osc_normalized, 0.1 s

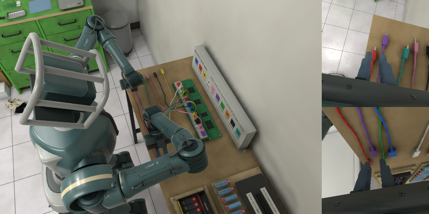R 316 -77 50, 1 -58 -82, 100 1 1, 19. L 294 357 50, 1 57 -82, 100 0 1, 17. Base. Camera 155 -513 1112, 19 53 -82, 94 -33 0

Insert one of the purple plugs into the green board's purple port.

[-0.001, -0.023, -0.060, 0.001, 0.006, -0.007, 0.66, -0.002, 0.024, -0.060, 0.005, 0.006, 0.000, 0.70, 0.000, 0.000, 0.000]
